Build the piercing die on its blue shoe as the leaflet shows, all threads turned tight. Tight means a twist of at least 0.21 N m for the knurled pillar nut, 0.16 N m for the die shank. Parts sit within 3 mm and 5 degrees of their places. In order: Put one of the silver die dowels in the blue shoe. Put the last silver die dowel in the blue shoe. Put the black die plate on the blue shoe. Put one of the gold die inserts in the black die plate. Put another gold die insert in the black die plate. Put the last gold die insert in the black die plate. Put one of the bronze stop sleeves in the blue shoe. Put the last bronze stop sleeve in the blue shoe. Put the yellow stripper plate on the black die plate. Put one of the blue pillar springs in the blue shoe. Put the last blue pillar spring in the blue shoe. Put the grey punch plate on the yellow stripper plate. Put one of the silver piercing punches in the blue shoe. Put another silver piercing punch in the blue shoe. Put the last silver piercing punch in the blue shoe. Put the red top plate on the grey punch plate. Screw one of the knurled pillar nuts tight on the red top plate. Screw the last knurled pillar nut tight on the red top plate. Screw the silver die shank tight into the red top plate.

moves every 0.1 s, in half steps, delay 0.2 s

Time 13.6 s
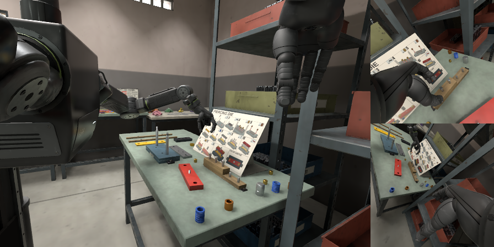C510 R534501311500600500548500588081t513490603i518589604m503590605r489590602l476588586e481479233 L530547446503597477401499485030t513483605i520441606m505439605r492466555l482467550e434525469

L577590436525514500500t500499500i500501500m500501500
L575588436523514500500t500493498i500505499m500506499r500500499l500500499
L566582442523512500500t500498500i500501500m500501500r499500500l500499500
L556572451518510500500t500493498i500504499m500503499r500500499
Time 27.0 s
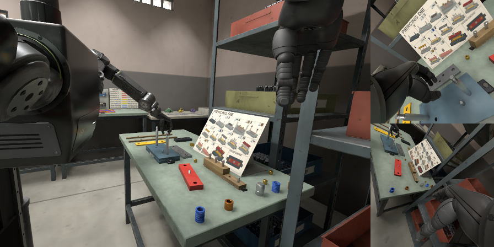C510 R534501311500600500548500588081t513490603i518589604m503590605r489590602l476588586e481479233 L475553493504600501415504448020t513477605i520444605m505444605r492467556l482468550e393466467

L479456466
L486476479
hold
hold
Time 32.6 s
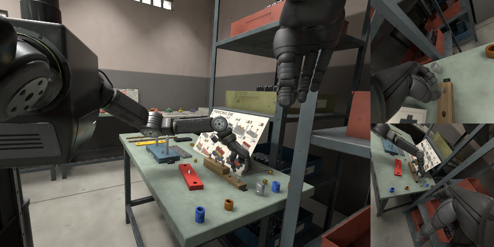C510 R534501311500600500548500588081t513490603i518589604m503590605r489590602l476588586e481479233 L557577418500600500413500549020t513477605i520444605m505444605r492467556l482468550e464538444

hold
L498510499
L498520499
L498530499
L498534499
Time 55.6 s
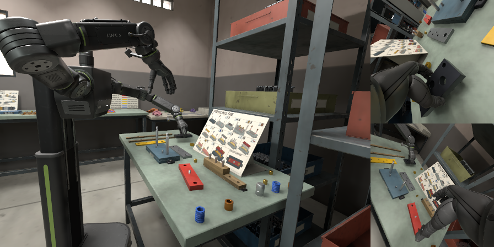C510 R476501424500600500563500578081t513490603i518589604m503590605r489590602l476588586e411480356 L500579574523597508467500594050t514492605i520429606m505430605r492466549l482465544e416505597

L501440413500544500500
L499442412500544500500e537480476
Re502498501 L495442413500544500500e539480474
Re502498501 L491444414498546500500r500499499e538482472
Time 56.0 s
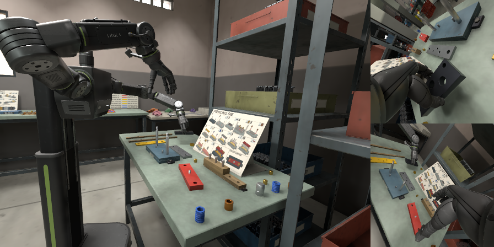C510 R476501424500600500563500578081t513490603i518589604m503590605r489590602l476588586e411479356 L500570559525597502493499600050t513492605i520430606m506430605r492465548l482464543e421502594

L483444416498546500500e533482475
L477446417500546500500e529480476
L469448419500544500500e526478479
L464448422500544500500
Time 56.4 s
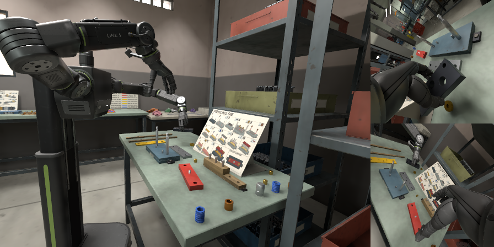C510 R476501424500600500563500578081t513490603i518589604m503590605r489590602l476588586e411480356 L498561545524597495520500598050t513492605i520430606m506430605r492464547l482464543e427499590

L458450424500544500500
L452450423500546500500
L446454425500546500500
L442454426498546500500e518482481
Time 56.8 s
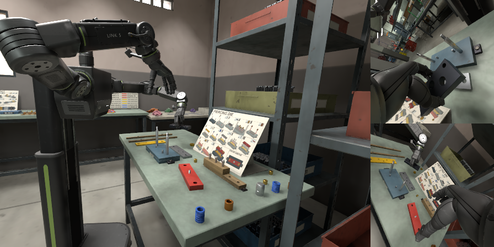C510 R476501424500600500563500578081t513490603i518589604m503590605r489590602l476588586e411480356 L492554531522597490545499589050t513492605i520430606m506430605r492464547l482464543e430496587

L440454426498544500500e521482478
L438456427498544500500e521480476
L438462427500544500500e526484471
L439478429500544500500e527490468
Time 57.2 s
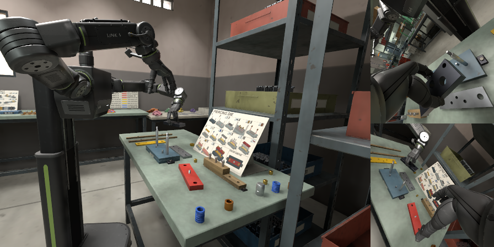C510 R476501424500600500563500578081t513490603i518589604m503590605r489590602l476588586e411479356 L482547518519597484567500574050t513492605i520430606m506430605r492464547l482464543e433492584

L441498428500544500500e533502461
L447534435500540500500e535518458
L456570449499532502500e532538461
L469594467498522500500e525544467
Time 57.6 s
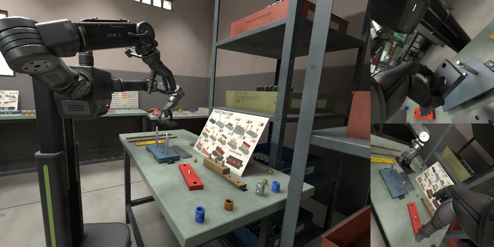C510 R476501424500600500563500578081t513490603i518589604m503590605r489590602l476588586e411479356 L472547506514597480584499555050t513492605i520430606m506430605r492464547l482464543e438492578

L482600484e515550478
L491590496e512546481
L494576501e507542486
L495558503500500500500e507532486
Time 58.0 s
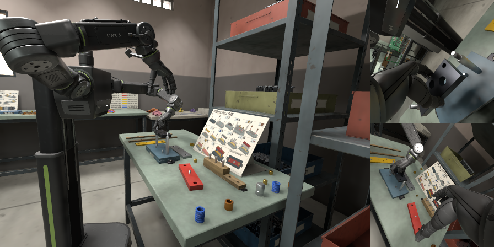C510 R476502424500600500563500578081t513490603i518589604m503590605r489590602l476588586e411480356 L469564501511597478589500546050t513492605i520430606m506430605r492464547l482464543e441500574

L495542503
L497526503
hold
hold
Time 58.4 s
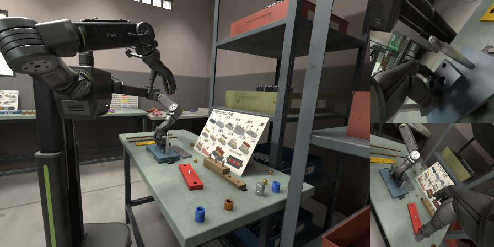C510 R476502424500600500563500578081t513490603i518589604m503590605r489590602l476588586e411479356 L469574501511597478589500546050t513492605i520430606m506430605r492464547l482464543e441505572

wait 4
L497492503
hold
hold
hold
L497496503
L497500503
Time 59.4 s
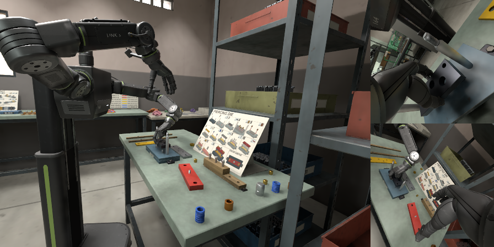C510 R476502424500600500563500578081t513490603i518589604m503590605r489590602l476588586e411479356 L469574501511597478589500546050t513492605i520430606m506430605r492464547l482464543e441506572

L496506501498498500500
L496508501496498501500
L496508501
L496504501
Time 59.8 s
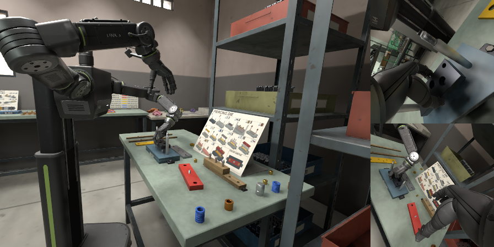C510 R476502424500600500563500578081t513490603i518589604m503590605r489590602l476588586e411479356 L469576501511597477588501547050t513492605i520430606m506430605r492464547l482464543e441507572

L498500500
L498498500
L499498502
L497498503
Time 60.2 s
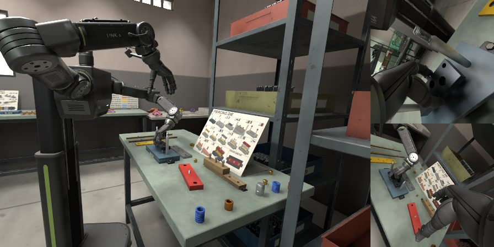C510 R476502424500600500563500578081t513490603i518589604m503590605r489590602l476588586e411479356 L469578501511597477588502547050t513492605i520430606m506430605r492464547l482464543e441508572

L497498503
L496498501
L496498501
L496500501
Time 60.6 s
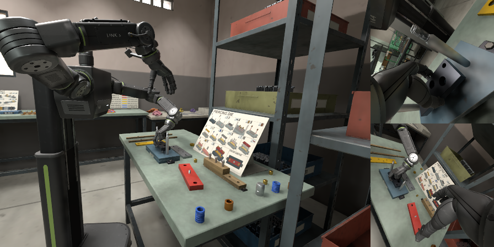C510 R476502424500600500563500578081t513490603i518589604m503590605r489590602l476588586e411479356 L469578501511597477588502547050t513492605i520430606m506430605r492464547l482464543e441509572

L496502501
L499504502
L499504502
L499504502
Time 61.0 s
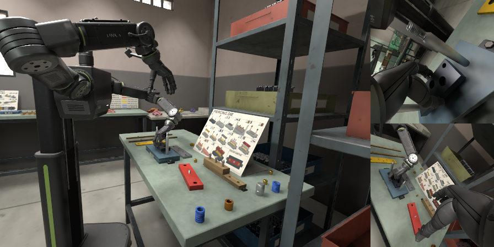C510 R476502424500600500563500578081t513490603i518589604m503590605r489590602l476588586e411479356 L468580501511597477588502547050t513492605i520430606m506430605r492464547l482464543e441509572

L496506501
L496506501
L496504501
hold
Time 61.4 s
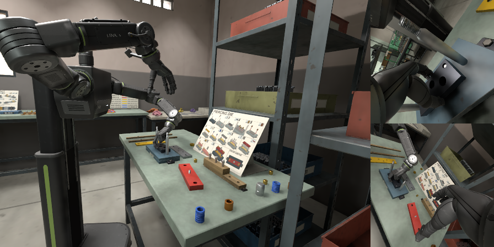C510 R476502424500600500563500578081t513490603i518589604m503590605r489590602l476588586e411479356 L469582501511597477588502547050t513492605i520430606m506430605r492464547l482464543e441511571

hold
L498502500t501468493i499516498m499517496
Lt500486499i499507500m499507499
Lt500501500i500499500m500499500
hold
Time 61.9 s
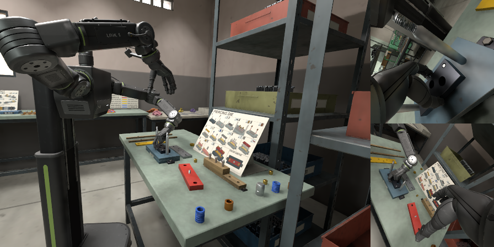C510 R476501424500600500563500578081t513490603i518589604m503590605r489590602l476588586e411479356 L468582501511597477588501547050t512492605i521429606m506429605r492464547l482464543e441511571

L499500502t501501500i500498500m500498500
Lt501502500i500498500m500498500
Lt501504500i500496500m500496500
Lt500509500i500489500m500491500r500501504l500500502
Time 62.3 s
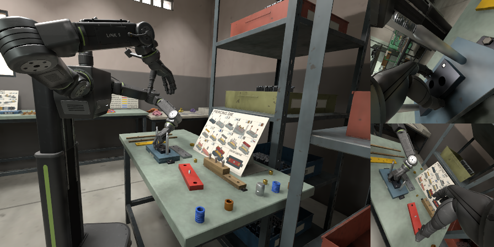C510 R476502424500600500563500578081t513490603i518589604m503590605r489590602l476588586e411479356 L469583501511597477588501547056t513495605i520427606m506427605r492464547l482464543e441511571

Li500486499r500501503l501502504
Lt499505500i499489499m500495500r500501506l501502505
Lt500501500i499499500m499500500r500501504l500501503
Lt500499500i500505500r500501504l500500502
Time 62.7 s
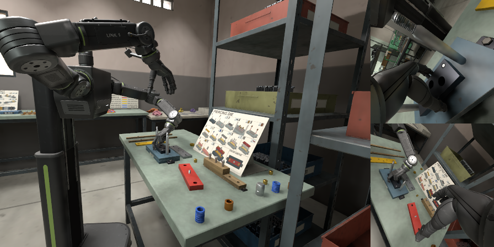C510 R476501424500600500563500578081t513490603i518589604m503590605r489590602l476588586e411479356 L469583501511597477588501547075t513503605i520413605m506418605r492465551l482466546e441511571

Li500507501l500500501
Li500504500r500500502l500500501
Li500501500
L498492500l500500501
L498482500l500501501e502486501
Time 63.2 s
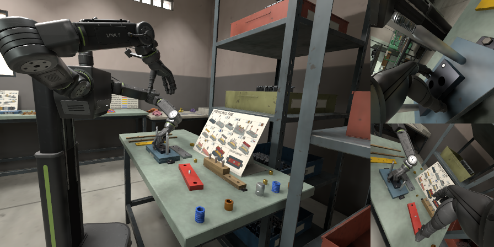C510 R476501424500600500563500578081t513490603i518589604m503590605r489590602l476588586e411479356 L469583501511597477588501547070t513502605i520420606m505419605r492466555l482466549e441511571

L498472500e500480506
L496468501e500482506
L498468500e501480504
L498474500e499486504
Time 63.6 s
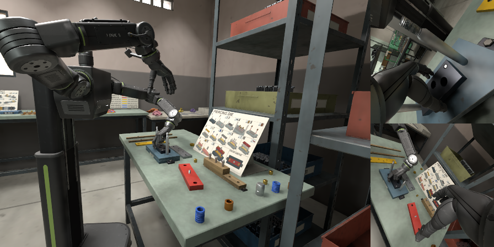C510 R476502424500600500563500578081t513490603i518589604m503590605r489590602l476588586e411479356 L469580501511597477588501547070t513502605i520419606m505419605r492466555l482467550e441509572

L499482502
hold
hold
hold
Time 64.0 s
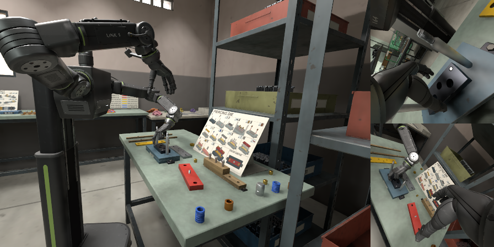C510 R476501424500600500563500578081t513490603i518589604m503590605r489590602l476588586e411479356 L469576501511597477588501547070t513502605i520419606m505419605r492466555l482467550e441507573

hold
hold
hold
L498500500
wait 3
L497478503t500496500i500503500m500504500
L499452502t500491500i500509500m500510500
L498418500t500489500i500511500m500512500e495460514
L503392497500496500500t500490500i500511500m500512500e495446514
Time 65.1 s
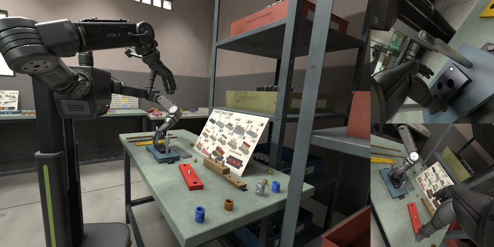C510 R476501424500600500563500578081t513490603i518589604m503590605r489590602l476588586e411479356 L468574501511597477588501547067t513500605i520421606m505421605r492466555l482467550e441505573

L513380493500488500500t500490500i500511500m500512500e501440506
L526382487502478501500t500490500i500510500m500505500e503440497
L540408480505468503500t500491500i500505500m500505500e507454488
L549440473505460505500t500497500i500504500m500503500e513470478
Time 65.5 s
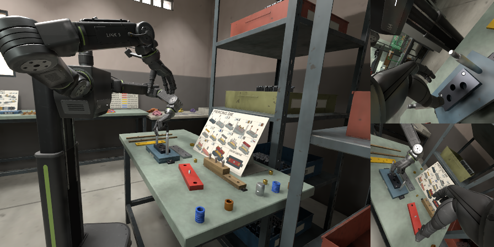C510 R476502424500600500563500578081t513490603i518589604m503590605r489590602l476588586e411479356 L470556501512597477586501550040t513488605i520435606m505436606r492466555l482467550e440496575

L555472472505454505500t500501500m500501500e516482473
L557494471505452505500t500493498i500506499m500505499r500500499l501500500e517494471
L555508472505452505500t500498500i500501500m500501500r499500500e519500468
L553518472503454505500e517502469
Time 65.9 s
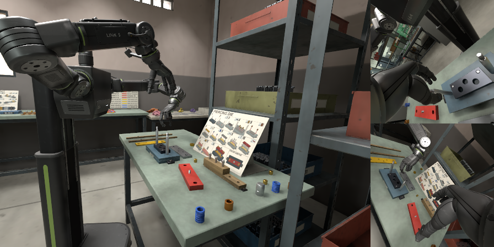C510 R476501424500600500563500578081t513490603i518589604m503590605r489590602l476588586e411479356 L479547496514598484572501569031t513483605i520440606m505439606r492466555l482467550e443491571

L553524472503454505500
L551528475503454503500t500501500
L549530475503452503500
L548534478503452505500r501500500
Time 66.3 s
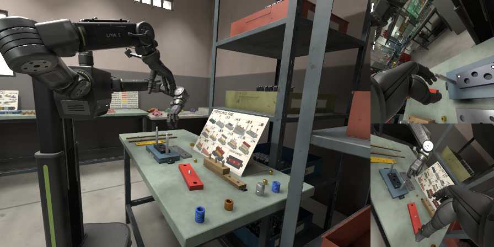C510 R476502424500600500563500578081t513490603i518589604m503590605r489590602l476588586e411479356 L488549491514599491551501586028t513481605i520441606m505441605r491466555l482467550e446492565

L546538478503452505500
L544542479501454506500e516512463
L542544479501454506500
L543544481501454506500
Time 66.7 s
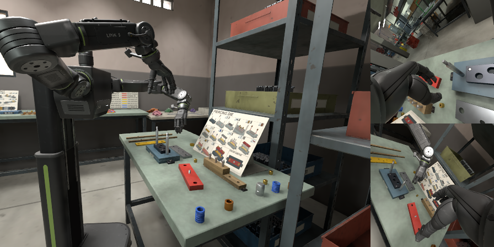C510 R476501424500600500563500578081t513490603i518589604m503590605r489590602l476588586e411480356 L497555487512599496524501597028t513481604i520441606m505441605r492466555l482467550e448494560

L542546479501452506500
L541548482500452506500
L541550482499452504500
L541550482499454504500
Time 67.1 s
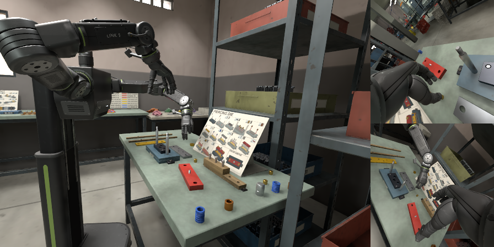C510 R476501423500600500563500578081t513490603i518589604m503590605r489590602l476588586e411480356 L504563483507600500497500600028t513481604i520441606m505441605r492466555l482467550e450496553

L541552482499454504500e510518448
L539550482497454505500e510526448
L535546483497458505500e505532453
L530544486499464504500e503538456
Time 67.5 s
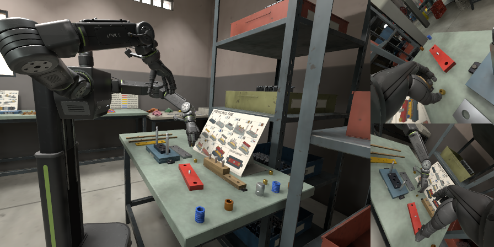C510 R476501424500600500563500578081t513490603i518589604m503590605r489590602l476588586e411479356 L512571480503600501470500595028t513481604i520441606m505441605r492466555l482467550e452500545

L520544491499474502500
L511542495500482500500
L504530499
hold
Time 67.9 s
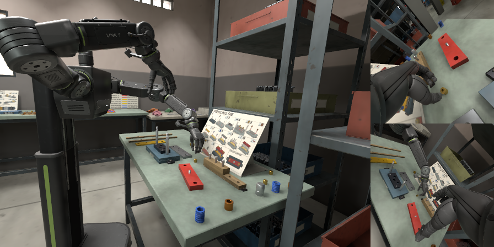C510 R476502423500600500563500578081t513490603i518589604m503590605r489590602l476588586e411479356 L517579477500600500451500587028t513481604i520441606m505441605r492466555l482467550e453506539

hold
L496500501500500500500
hold
hold
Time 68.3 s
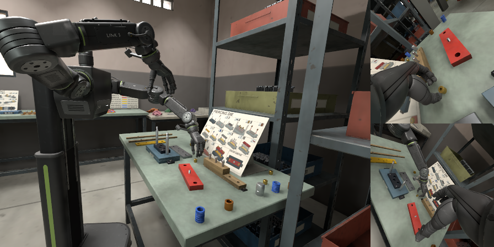C510 R476501424500600500563500578081t513490603i518589604m503590605r489590602l476588586e411479356 L517582477500600500449500586028t513481604i520441606m505441605r492466555l482467550e452507538

L496508501
L496520501
L496528501
L496530501498500500500
L496528501
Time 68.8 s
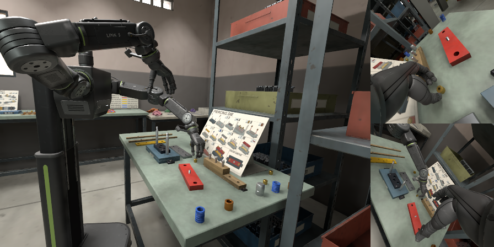C510 R476501423500600500563500578081t513490603i518589604m503590605r489590602l476588586e411479356 L517585477500600500449500586028t513481604i520441606m505441605r492466555l482467550e452509537

L497522503
hold
hold
L496500501
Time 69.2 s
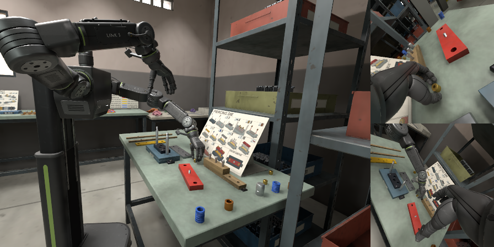C510 R476501423500600500563500578081t513490603i518589604m503590605r489590602l476588586e411479356 L517589477500600500449500586028t513481604i520441606m505441605r492466555l482467550e451513536

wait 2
Lt500495500i500506500m500505500
hold
Lt500495500i500506500m500505500
Lt500496500i500507500m500506500
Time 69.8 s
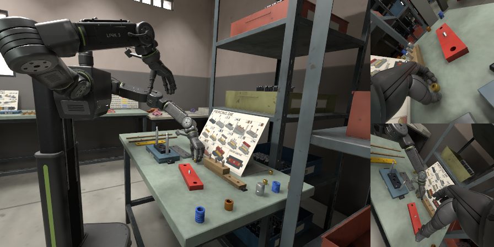C510 R476501423500600500563500578081t513490603i518589604m503590605r489590602l476588586e411479356 L517589477500600500449500586021t513478605i520445606m505444606r492466555l482467550e451514536

Lt500496500i500506500m500505500
Lt500496500i500507500m500506500
Lt500501500i500503500
Lt500495498i499504498m500502498
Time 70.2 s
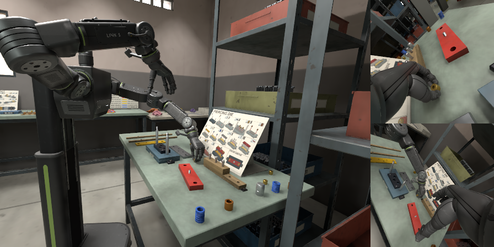C510 R476501423500600500563500578081t513490603i518589604m503590605r489590602l476588586e411479356 L517589477500600500449500586013t513475605i520451606m505449606r492466555l482467550e451514536

Lt501491497i499504498m500503498r500500497l500500498
Lt501489497m500502498
L498490500i499504499m500503499
L498478500m500504499r499500498l500500498
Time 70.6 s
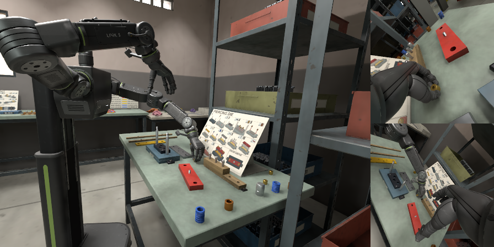C510 R476501423500600500563500578081t513490603i518589604m503590605r489590602l476588586e411479356 L517589477500600500449500586011t513475604i520452606m505450605r492466553l482467548e451514536

L492460508500502500500i499505498r499500498
L478446520500508500500t501492498r500500498l501500498e502448543
L460440537500516500500
L438450557500522500500m500504498r500499498l500499498
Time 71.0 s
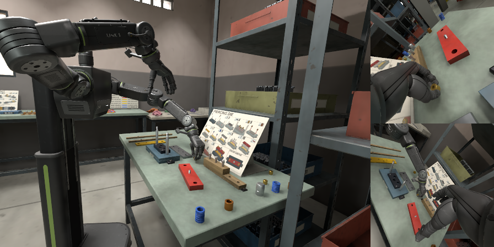C510 R476502423500600500563500578081t513490603i518589604m503590605r489590602l476588586e411479356 L516584478500600500450500587011t513474604i520452606m505450606r491466551l482467546e452509539

L423460571500528500500
L414466577500532500500
L409468572500534502500e467472597
L403470565500536502500r500499499l500499499e461474592
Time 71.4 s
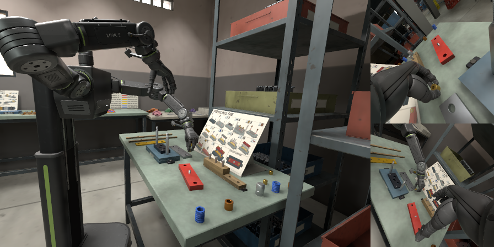C510 R476501424500600500563500578081t513490603i518589604m503590605r489590602l476588586e411479356 L505577488501600500463500593011t513474604i520452605m505450605r492465549l482466544e449500556

L397474548500536502500e462478578
L390478530500536502500e465484565
Re502494501 L393484508500534502500e472484544
L401492492500530502500e482488527
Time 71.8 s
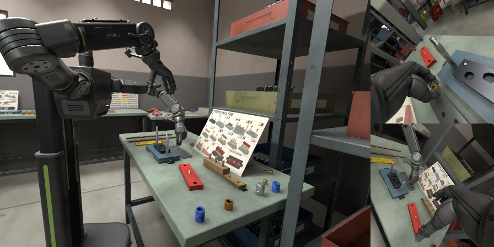C510 R476501424500600500563500578081t513490603i518589604m503590605r489590602l476588586e411479356 L489572497501600500483500599011t513474604i520452605m505450605r492465548l482465544e443495571

L422504486500524502500e494498510
L452518489e500510500
L474522494e503516497
Re500498502 L487518499e503512495
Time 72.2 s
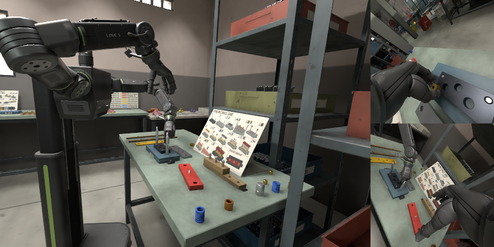C510 R476501424500600500563500578081t513490603i518589604m503590605r489590602l476588586e411479356 L475572496501600501498499600011t513474604i520452605m505450605r492464548l482465544e441494574

L494506500498502500500e501506498
hold
L498498500
hold
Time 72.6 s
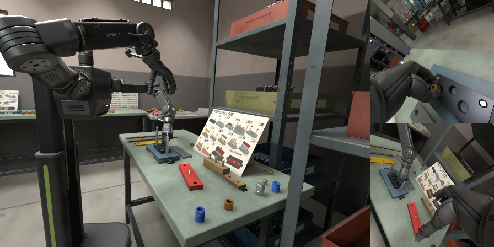C510 R476501424500600500563500578081t513490603i518589604m503590605r489590602l476588586e410479356 L474575496500600500499500600011t513474604i520452605m505450605r492464548l482465544e441495574

L499500502
L497504503497500497500
L495508503495500495500
L494510501494500493500
L496508501
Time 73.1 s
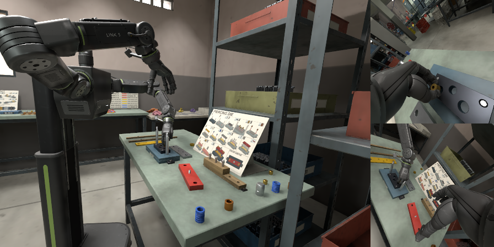C510 R476501424500600500563500578081t513490603i518589604m503590605r489590602l476588586e410479356 L474575496501600499499501600011t513474604i520452605m505450605r492464548l482465544e441496575

L498506500
L498506500
hold
L498504500
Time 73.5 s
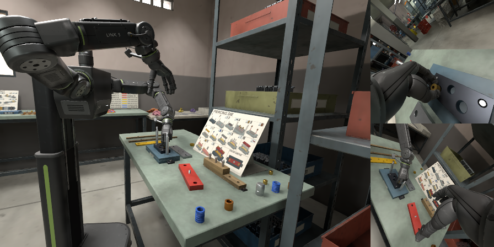C510 R476501424500600500563500578081t513490603i518589604m503590605r489590602l476588586e410479356 L474577496503600497499503600011t513474604i520452605m505450605r492464548l482465544e440497575

hold
L499504502
hold
L496504501
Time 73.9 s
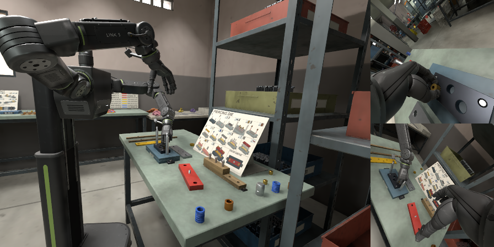C510 R476501424500600500563500578081t513490603i518589604m503590605r489590602l476588586e410479356 L474578496503600497499503600011t513474604i520452605m505450605r492464548l482465544e440498575

L496506501
L496508501
hold
L499498502
